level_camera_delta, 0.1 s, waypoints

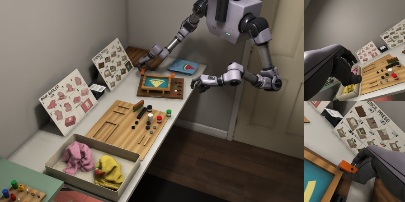R -58 1349 2285, -1 100 0, -99 -1 12, 20, tips 15 31 124, 22 65 125, 5 66 125, -12 42 56, -28 40 51. L 272 1038 1556, -52 84 12, 82 54 -20, 40, tips 15 -19 124, 23 -74 126, 5 -74 125, -11 -40 66, -27 -38 59. Base. Camera 1450, 1 59 81, 100 -1 0

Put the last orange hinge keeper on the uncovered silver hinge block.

R500508500500500500485t502517495i499491497m500491496r500500500l500499501 L500500500500500500499t500499500i500501500m500500500r500500500l500500500 B500499500
